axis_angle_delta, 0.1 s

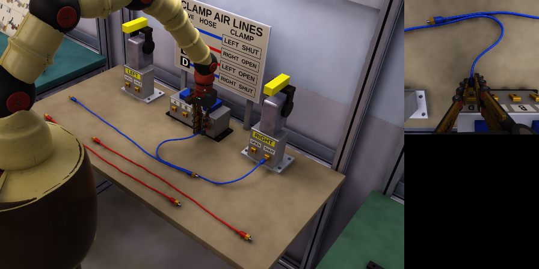R 685 -93 925, -1 0 -100, -4 100 0, 15. Base. Camera -374 -882 1901, 64 47 -60, 63 -78 5

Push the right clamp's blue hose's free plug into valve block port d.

position: 0.6 0.0 0.1; rotation: -0.05 -0.98 0.20 0.2; gripper: 0.0
base: 0.0 0.0 0.0
